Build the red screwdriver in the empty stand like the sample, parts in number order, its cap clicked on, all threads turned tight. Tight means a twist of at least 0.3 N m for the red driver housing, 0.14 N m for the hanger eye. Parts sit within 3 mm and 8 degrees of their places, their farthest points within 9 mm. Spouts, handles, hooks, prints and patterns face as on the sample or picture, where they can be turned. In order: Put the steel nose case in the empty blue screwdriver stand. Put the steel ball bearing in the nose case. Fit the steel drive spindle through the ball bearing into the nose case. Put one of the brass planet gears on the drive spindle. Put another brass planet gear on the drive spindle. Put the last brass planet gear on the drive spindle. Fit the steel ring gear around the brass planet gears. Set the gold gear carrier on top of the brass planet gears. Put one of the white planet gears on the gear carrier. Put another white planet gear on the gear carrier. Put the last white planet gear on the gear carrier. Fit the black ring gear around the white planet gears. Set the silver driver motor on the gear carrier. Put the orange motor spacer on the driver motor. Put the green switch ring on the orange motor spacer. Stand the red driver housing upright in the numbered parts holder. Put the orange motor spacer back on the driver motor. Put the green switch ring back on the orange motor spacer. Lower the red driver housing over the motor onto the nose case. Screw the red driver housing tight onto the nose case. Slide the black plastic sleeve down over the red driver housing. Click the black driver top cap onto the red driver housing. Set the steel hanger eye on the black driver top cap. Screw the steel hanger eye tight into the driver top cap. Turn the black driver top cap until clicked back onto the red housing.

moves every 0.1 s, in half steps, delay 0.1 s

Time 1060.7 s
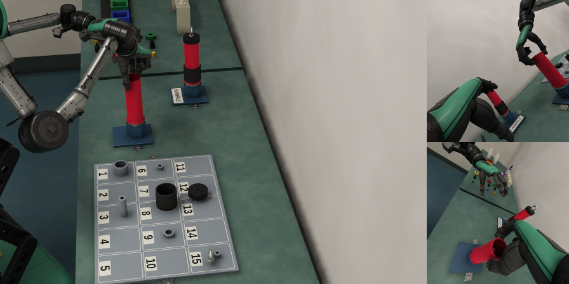C535 R441751685501600499515501599053t515513625i524581626m506581625r490540566l478539559e398733594 L428759745564571469436571530096t515512623i521394624m504394625r488393622l472396602e313734727

R502500498500400504500
R504498498500408504500
R502498500502420502500
R502498500502442500500
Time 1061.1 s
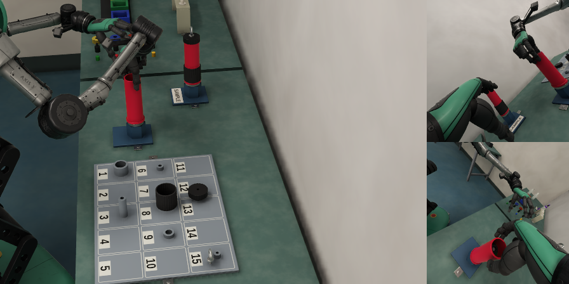C535 R441751685500600499450501587053t515513625i524581626m506581625r490540566l479539559e409727599 L428759745564571469436571530096t515512623i521394624m504394625r488393622l472396602e313734727

R500500500500464500500
R500500498498482500500
hold
hold
